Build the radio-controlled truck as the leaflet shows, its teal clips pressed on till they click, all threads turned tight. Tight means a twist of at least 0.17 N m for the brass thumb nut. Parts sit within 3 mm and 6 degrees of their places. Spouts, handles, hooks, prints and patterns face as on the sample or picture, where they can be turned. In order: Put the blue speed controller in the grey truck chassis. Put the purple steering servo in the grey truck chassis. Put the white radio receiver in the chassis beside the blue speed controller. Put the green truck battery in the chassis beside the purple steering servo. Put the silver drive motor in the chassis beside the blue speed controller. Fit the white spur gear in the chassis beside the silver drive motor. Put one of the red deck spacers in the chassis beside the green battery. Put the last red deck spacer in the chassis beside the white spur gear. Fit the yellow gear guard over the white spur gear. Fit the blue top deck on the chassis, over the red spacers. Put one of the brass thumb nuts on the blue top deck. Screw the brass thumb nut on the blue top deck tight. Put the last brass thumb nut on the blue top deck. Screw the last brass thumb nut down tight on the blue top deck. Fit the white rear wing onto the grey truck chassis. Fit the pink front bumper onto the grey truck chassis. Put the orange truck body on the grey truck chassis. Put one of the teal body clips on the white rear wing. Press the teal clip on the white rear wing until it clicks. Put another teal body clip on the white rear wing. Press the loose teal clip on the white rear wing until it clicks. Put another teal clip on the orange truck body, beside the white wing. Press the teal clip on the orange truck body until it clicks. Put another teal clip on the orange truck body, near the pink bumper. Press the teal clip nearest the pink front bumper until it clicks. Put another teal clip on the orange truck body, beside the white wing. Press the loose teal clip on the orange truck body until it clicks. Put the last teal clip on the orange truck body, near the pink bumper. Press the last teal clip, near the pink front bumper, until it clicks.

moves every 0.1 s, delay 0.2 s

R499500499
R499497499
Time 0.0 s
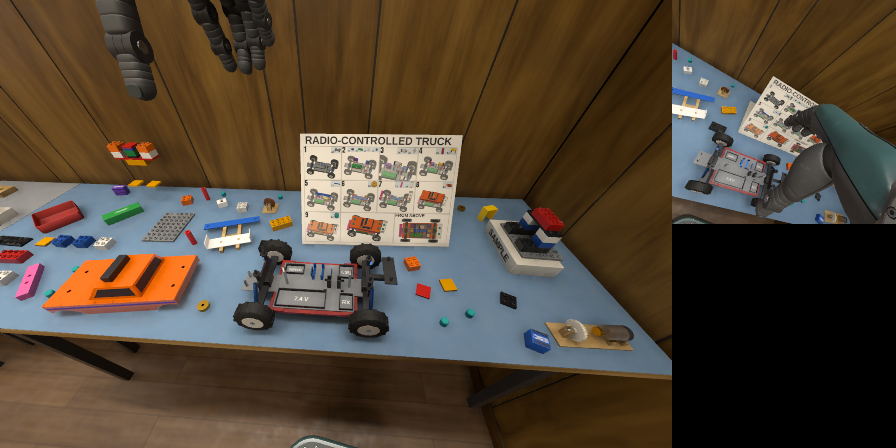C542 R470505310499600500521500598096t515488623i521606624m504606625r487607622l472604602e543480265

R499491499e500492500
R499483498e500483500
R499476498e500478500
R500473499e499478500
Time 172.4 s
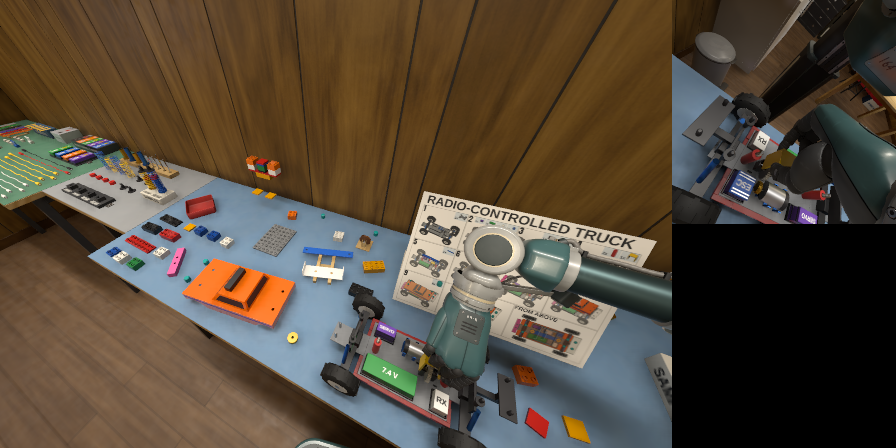C542 R549610284497600502457500410008t515532624i515564625m507545563r490543556l478542551e619552258

hold
R500502500499502500500
R501503500498503500500
R500503500
R499503499
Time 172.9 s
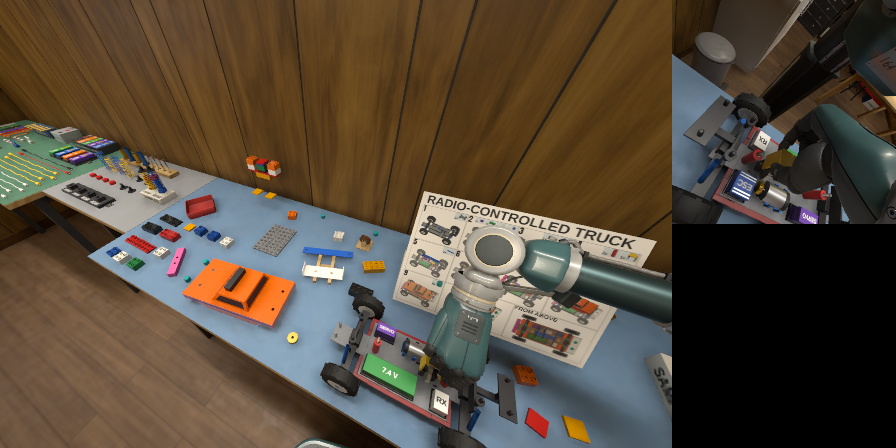C542 R549610284497600501456500410008t515532624i515564625m507545563r490543556l478542551e619552257

R498506499500500500500
R499509499
R499512500
R499513499
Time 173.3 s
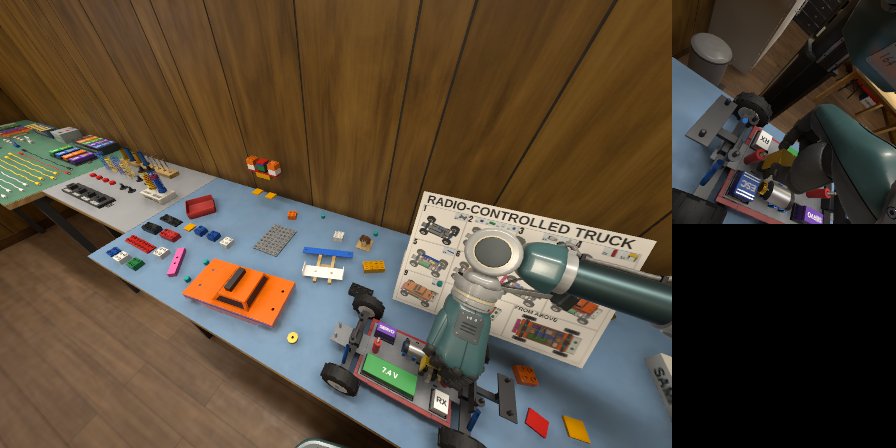C542 R550612284497600500455498411008t515532624i515564625m507545563r490543556l478542551e619553257

R498512499
R499510499
R499506499
hold
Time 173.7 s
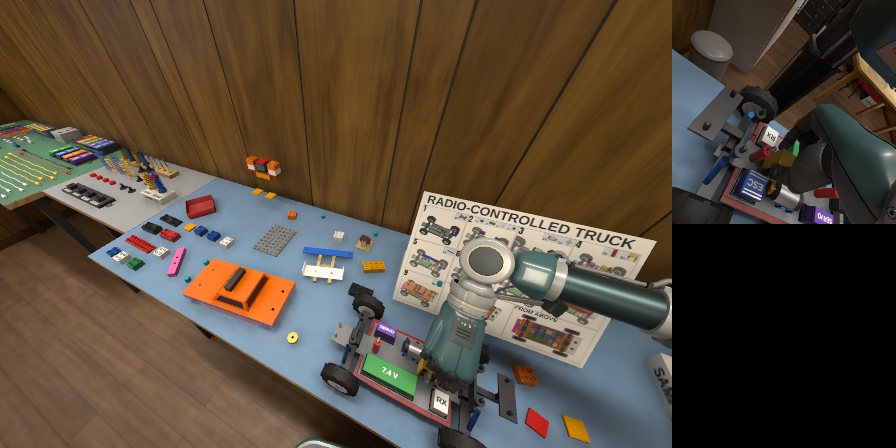C542 R550617284497600500455498411008t515532624i515564625m507545563r490543556l478542551e619555257

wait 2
Rt501505499i501495499
Rt499500500i500499500
Rt500499500i500501500
Rt500498500i500502500
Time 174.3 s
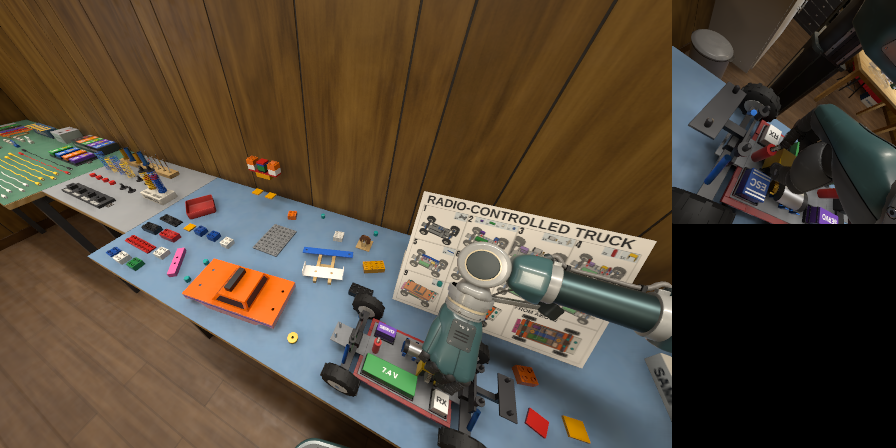C542 R550619284497600500455498411008t515532624i515564625m507545563r490543556l478542551e619556258

Rt500498500i500502500
Rt500497500i500503500
Rt500491500i500508500m500499504r500499504l500498502
Rt501491500m500498507l501498503
Rm500498507r500498507l501498506
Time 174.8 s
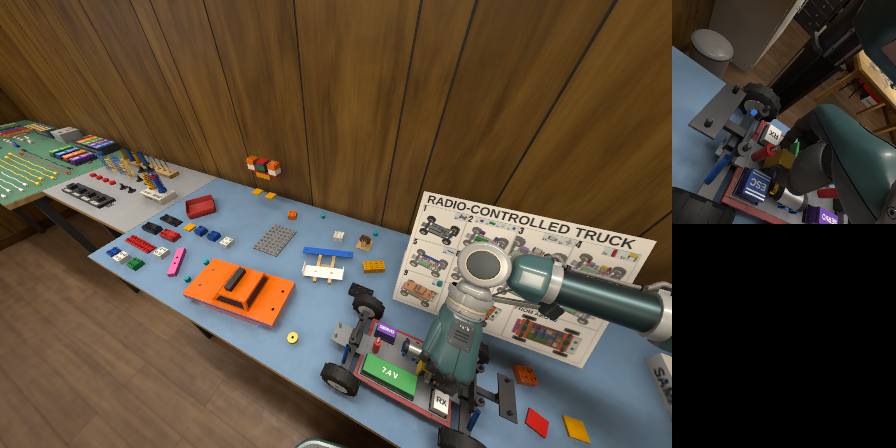C542 R550619284497600500455498411013t514528624i515567625m507545563r490543556l478542551e619556258

Ri500502500m500500506
Rm500500505r500501503
Rt500499500r500500502l500500502
Rr500500502l500500502
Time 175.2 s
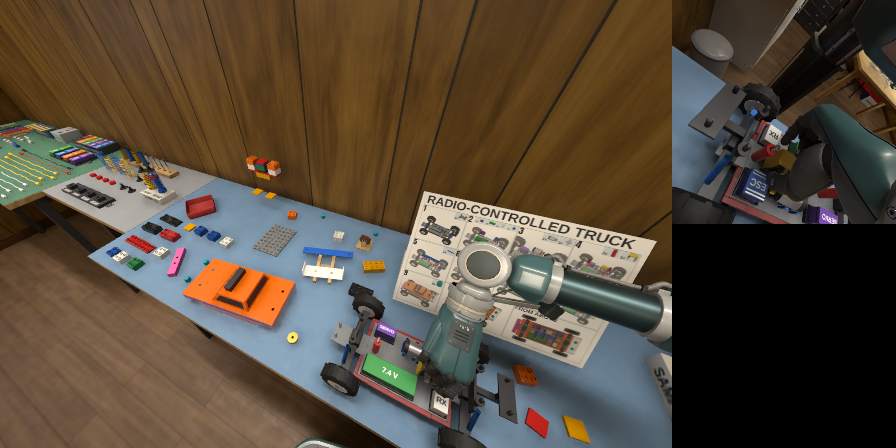C542 R550619284497600500455498411024t515520624i515574625m507543570r490541563l479539557e619556258

Rr500499502
R499497500
R499493500
R499490500
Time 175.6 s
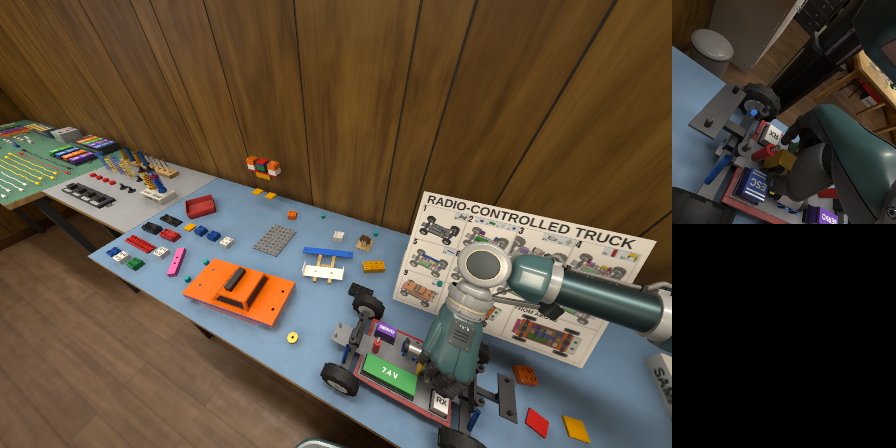C542 R550619284497600500455498411025t515519624i515574625m507543574r490541565l479539559e619556258

R498489499
R498491499e500493499
hold
R499499499
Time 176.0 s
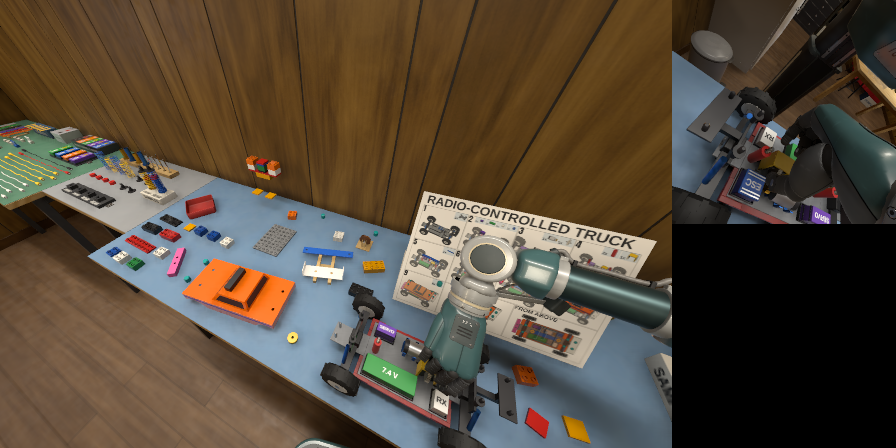C542 R549615284497600500455498411025t515519624i515574625m507543574r490541566l479539559e619555257

hold
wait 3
Rt500496501i500505501m499500505
Rt500487502i503515502m499505523
Rt500477501i506523501m498528544
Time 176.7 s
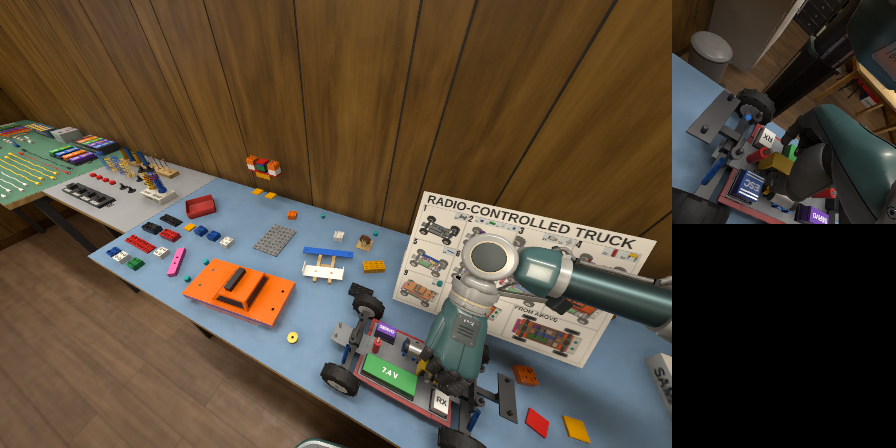C542 R550614284497600500455498411025t515519624i515574625m507543574r490541566l479539559e619553257

Rt500474498i506524498m499552544
Rt500481497i506516497m500552527
Rm503538508
Ri502503499m502518500
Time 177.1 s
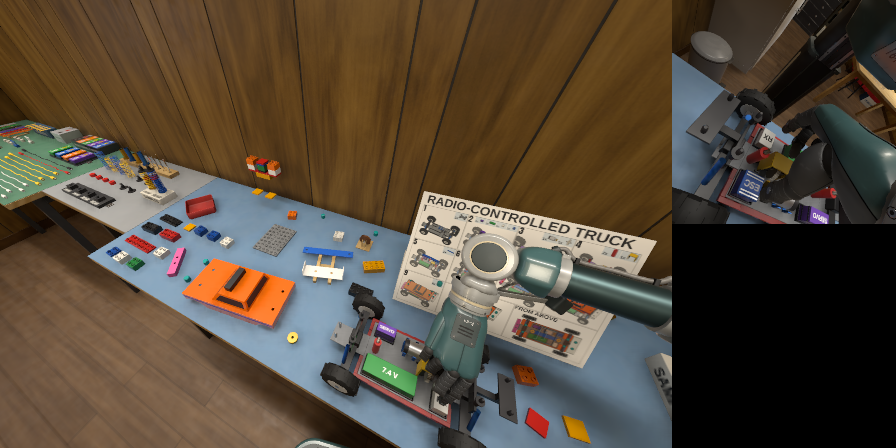C542 R550614284497600500455498411070t515497626i520598627m504567618r490541566l479539559e619553257

hold
R499498500t500502501i500494501m500498499
R498491501500501500500t500508501i500488501m500490500
R496484503500503500500t500513501i500485501m500488500
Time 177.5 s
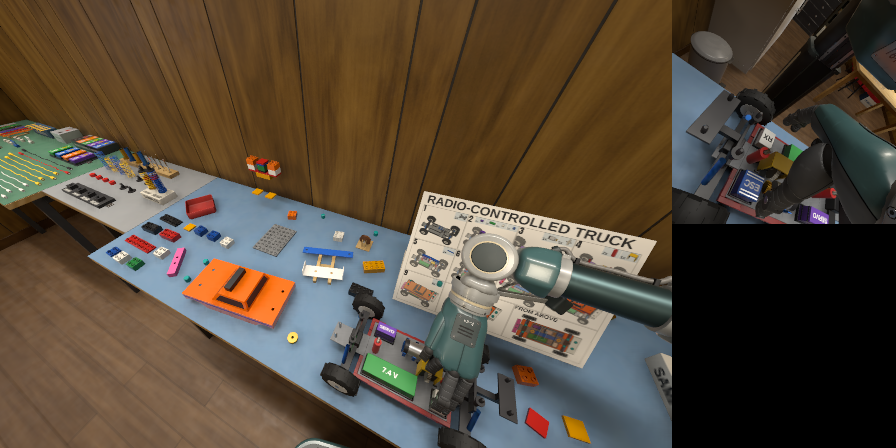C542 R550614284497600500455498411096t515488623i524606624m506606625r490541566l479539559e619553257

R492480509500509500500t500514501i500488500m500488500
R488480515500515500500i500489500m500488500
R486486519500518500500t500504499i500489500m500488500
R485491520500519500500t500502498i500488500m500488500
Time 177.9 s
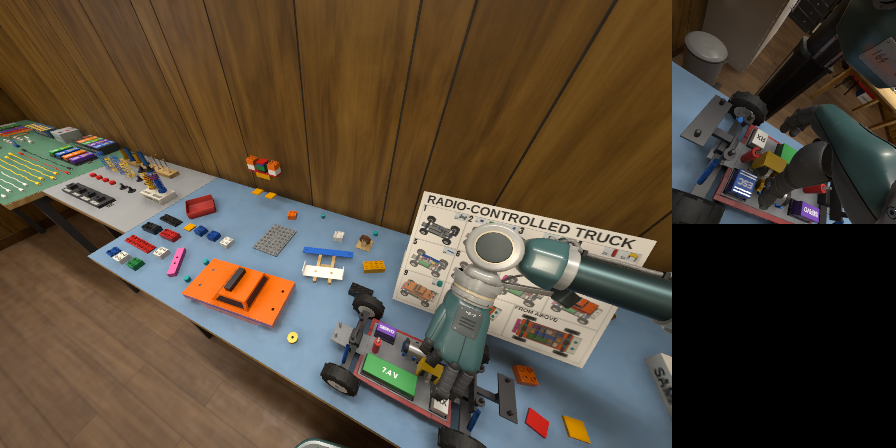C542 R548609286497600500450498414078t515499626i523590626m506593625r490541566l479539559e619551258

R485496520500519500500t500507499i500495500m500489500e498495504
R485498520500519500500t500510500i500495500m500495500
R485499521500520500500t500511500i500498500m500496500
R485500521500520500500t500502500i500497500
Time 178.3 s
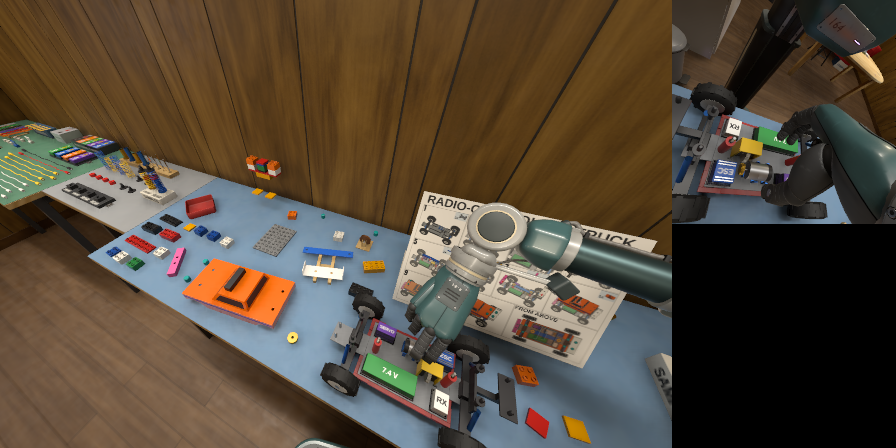C542 R543604294496600500429498430056t515506624i523577626m506579625r490541566l479539559e618549260

R485502520500519500500t500505499i500496499m500495499r500500498l500500498
R485503521500519500500t500503500i501500500m500499500r500500501l500500501
R485503521500519500500t500503500i500499500m500499500r500500501l500500501
R486503520500519500500t500506500i500498500m500499500r500500499l501500499e497497506
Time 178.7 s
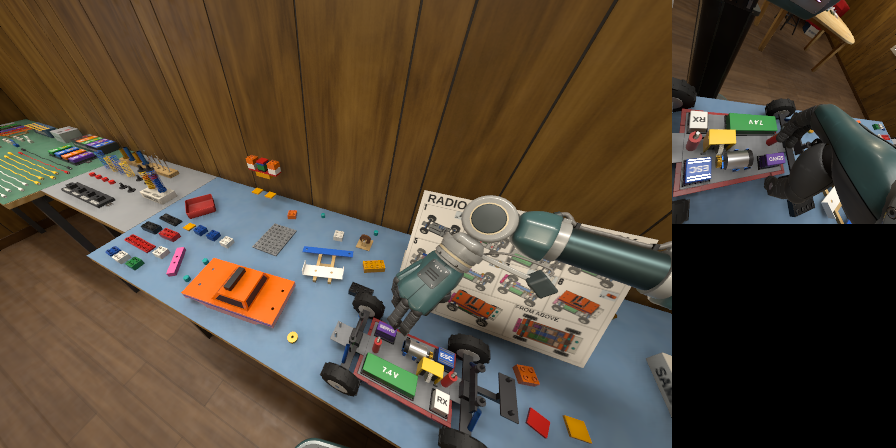C542 R537604303497600500412497453045t515514624i523574625m506574625r490541565l479539559e617549263

R486504520501519500500t500501500i500501500m500502500r500499500l501500500e497495505
R486505521501520500500m500502500
R485505520500520500500r500500501l500500501
R485504520500519500500
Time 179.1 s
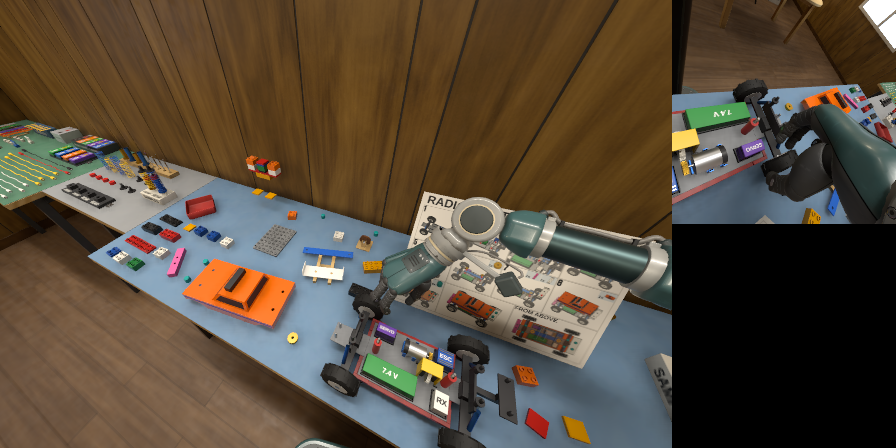C542 R531606312497600501402497479038t515520624i524572625m506573625r490540565l479539559e615548266

R486505520501519500500
R486505521501519500500
R486504520500519500500
R485504520500519500500e490489513
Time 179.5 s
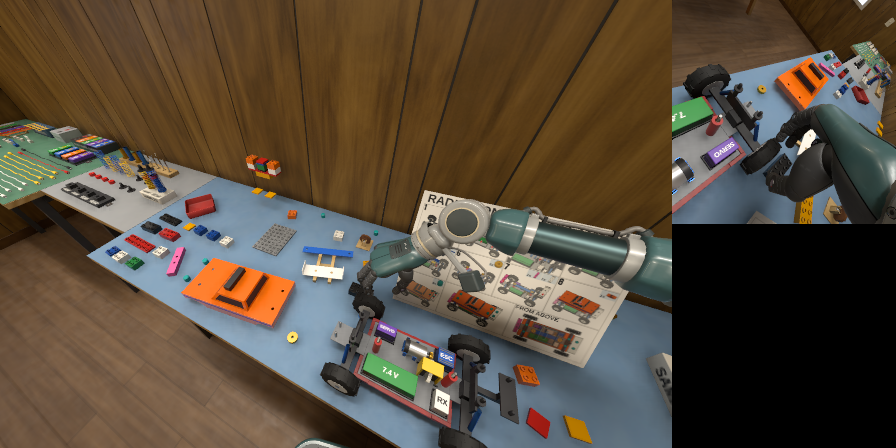C542 R526608321498600502400497507041t515519624i524574625m506575625r490540566l479539560e612546270

R486505520500520500500e489486513
R486505520500520500500e487486514
R486505520500520500500e485486515
R486505520501519500500e483486516
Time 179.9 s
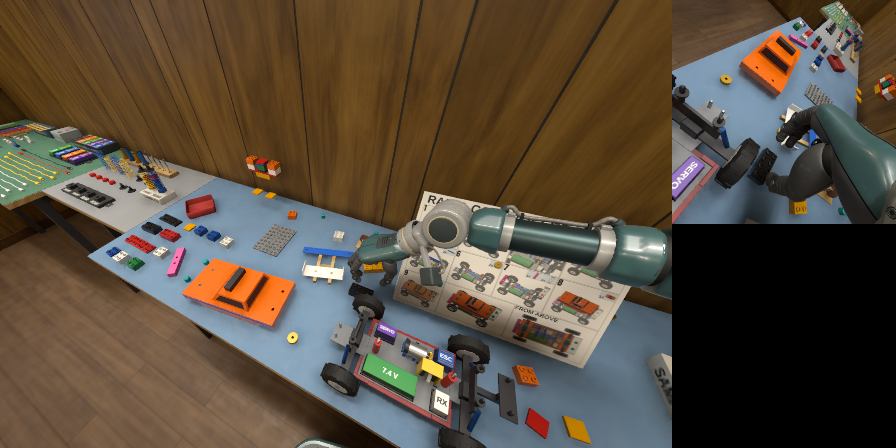C542 R520611330498600502406497534041t515518624i524574625m506575625r490540566l479539560e608543275

R486505520501519500500e482487516
R486505520500520501500e482491516
R486505520500520501500
R486504520500520500500
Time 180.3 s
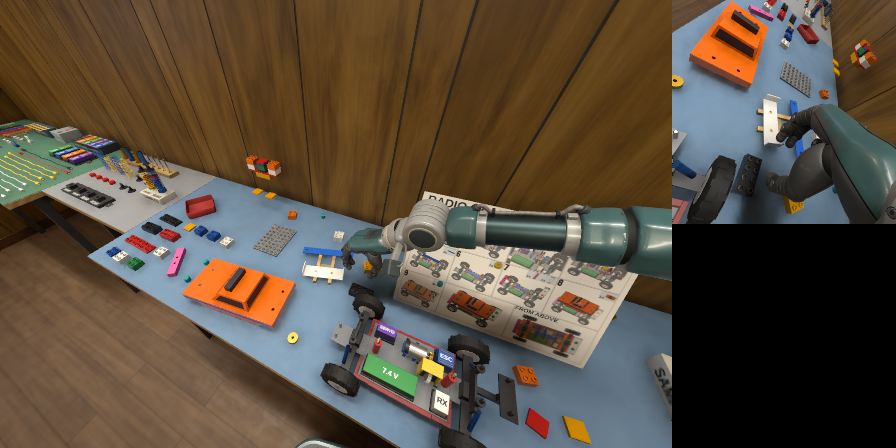C542 R515613339498600503419497558041t515518624i524575625m506575625r490540566l479539560e601537282

R486505520500520500500
R486505520501520500500
R486505520501520500500
R486505520500520500500
